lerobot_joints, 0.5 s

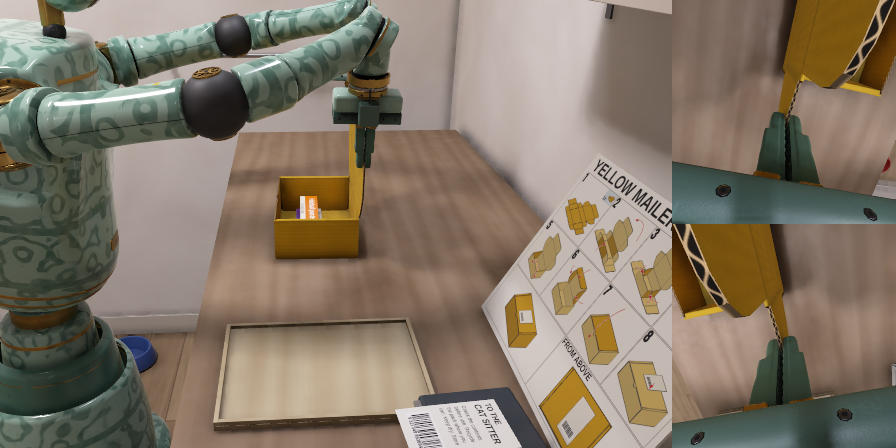R joints 111 18 -83 59 140 -123 -3, 625 -126 206, -2 12 -99, 100 -4 -2, 2. L joints 113 21 -87 51 144 -123 -19, 642 181 208, -4 -13 -99, -100 6 3, 2. Torso joints 242. Base. Camera 473 -1164 542, 9 91 -40, 100 -10 1
{"right_j1.pos": 110.5, "right_j2.pos": 18.4, "right_j3.pos": -82.5, "right_j4.pos": 58.6, "right_j5.pos": 140.0, "right_j6.pos": -122.7, "right_j7.pos": -3.0, "right_grip.pos": 2, "left_j1.pos": 112.7, "left_j2.pos": 20.9, "left_j3.pos": -87.5, "left_j4.pos": 50.8, "left_j5.pos": 144.4, "left_j6.pos": -123.2, "left_j7.pos": -18.6, "left_grip.pos": 2, "t1.pos": 242.2, "forward.pos": 0.0, "left.pos": 0.0, "turn_left.pos": 0.0}

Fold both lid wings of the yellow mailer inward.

{"right_j1.pos": 115.0, "right_j2.pos": 22.8, "right_j3.pos": -90.0, "right_j4.pos": 71.5, "right_j5.pos": 138.4, "right_j6.pos": -113.2, "right_j7.pos": 29.8, "right_grip.pos": 3, "left_j1.pos": 118.1, "left_j2.pos": 27.7, "left_j3.pos": -96.4, "left_j4.pos": 67.6, "left_j5.pos": 142.2, "left_j6.pos": -110.6, "left_j7.pos": 13.1, "left_grip.pos": 3, "t1.pos": 242.0, "forward.pos": 0.0, "left.pos": 0.0, "turn_left.pos": 0.0}
